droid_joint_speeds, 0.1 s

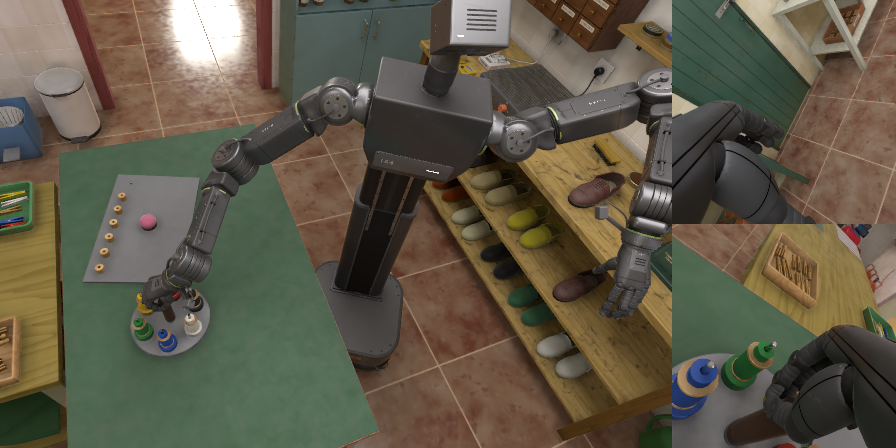R joints 21 51 -23 75 17 -76 82, 501 -540 119, 0 0 -100, 30 -95 0, 0, tips 16 34 101, 19 42 103, 5 51 105, -8 36 47, -18 35 43. L joints 32 123 -32 126 102 -43 23, 394 409 443, 0 0 -100, -100 0 0, 81, tips 13 10 103, 18 -89 104, 3 -90 105, -11 -90 102, -24 -88 86. Torso joints 925. Base. Camera 920 -145 1156, -61 -1 -79, -18 98 12

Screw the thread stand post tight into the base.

[0.01, -0.01, 0.00, -0.01, 0.00, 0.00, -0.01, 1.00, 0.024, 0.022, -0.004, -0.009, -0.045, -0.018, 0.005, 0.016, 0.032, 0.000, 0.000, 0.000, 0.000, 0.000, 0.000, -0.01, -0.01, 0.01, -0.01, 0.00, 0.00, 0.00, 0.00, 0.000, 0.000, 0.000, 0.000, 0.000, 0.000, 0.000, 0.000, 0.000, 0.000, 0.000, 0.000, 0.000, 0.000, 0.000, 0.000, 0.000, 0.000, 0.00]
